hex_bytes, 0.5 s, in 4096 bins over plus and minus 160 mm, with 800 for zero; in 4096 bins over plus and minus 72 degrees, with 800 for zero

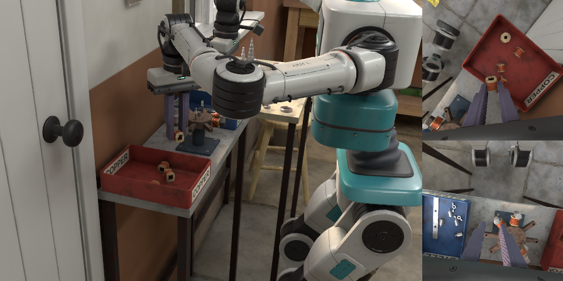R 44 474 1254, -4 100 2, -30 0 -95, 30. L -68 500 1044, -1 100 3, -88 0 -47, 21. Base. Camera 619, 2 44 90, 100 -4 0

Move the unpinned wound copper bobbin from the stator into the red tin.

975A9795780283D7FAC49A6193FB4C7FA828802FFF800800800
